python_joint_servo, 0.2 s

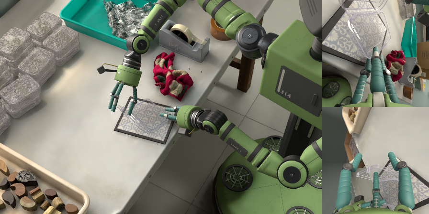R joints 61 109 -81 110 -48 21 -17, 447 -473 105, 77 25 -58, -2 -91 -41, 70. L joints 49 -16 -80 82 45 -44 91, 319 -366 35, 3 -85 -52, 0 -52 85, 20. Torso joints 598. Camera 1066 294 1423, -44 -40 -80, -65 76 -3
right.servo_j([1.057, 1.909, -1.406, 1.928, -0.832, 0.364, -0.302])
right.gripper.move(0.070)
left.servo_j([0.854, -0.275, -1.394, 1.430, 0.791, -0.769, 1.581])
left.gripper.move(0.020)
torso.move(0.598)

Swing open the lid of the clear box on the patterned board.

right.servo_j([1.078, 1.832, -1.486, 1.865, -0.797, 0.313, -0.378])
left.servo_j([0.854, -0.275, -1.395, 1.428, 0.792, -0.770, 1.580])
left.gripper.move(0.019)
